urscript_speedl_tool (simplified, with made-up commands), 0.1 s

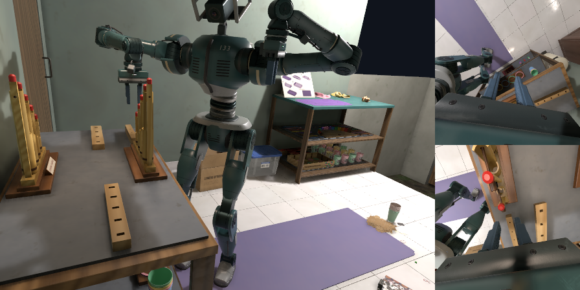R -321 233 1122, -1 100 1, -91 0 -41, 31. L 180 92 926, 0 100 1, -40 1 -92, 31. Base. Camera 456, 3 33 94, 100 -8 0

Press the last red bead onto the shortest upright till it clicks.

right: speedl(in_tool([-0.170, 0.089, -0.087, 0.00, 0.00, 0.00]), a=5)
right: rq_move(184)
left: speedl(in_tool([0.000, 0.000, 0.000, 0.00, 0.00, 0.00]), a=5)
left: rq_move(182)
set_base([0.000, 0.000, 0.00])
